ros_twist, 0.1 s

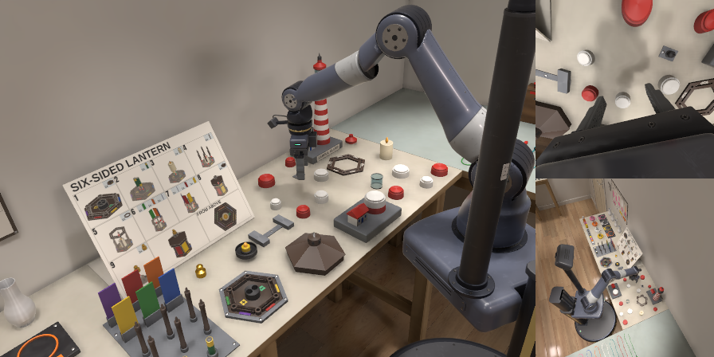R 483 296 94, -2 0 -100, 86 -50 -1, 73. Base. Camera -595 733 772, 82 -25 -52, -34 -94 -8

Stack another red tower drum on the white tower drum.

twist: {linear: {x: 0.197, y: 0.134, z: -0.046}, angular: {x: 0.00, y: 0.00, z: 0.00}}
gripper: {position: 0.073}
cmd_vel: {linear: {x: 0.000, y: 0.000}, angular: {z: 0.00}}
